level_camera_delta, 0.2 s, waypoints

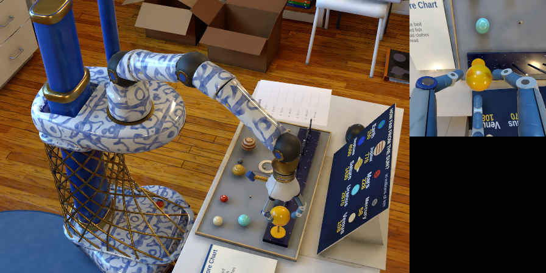R 181 1246 996, 1 100 1, 77 -1 64, 61, tips 0 -38 146, 34 20 146, -33 20 147. Camera 1378, -2 69 72, 100 3 0

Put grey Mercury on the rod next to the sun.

R500482502500499500503t500499500i502501500m498501500
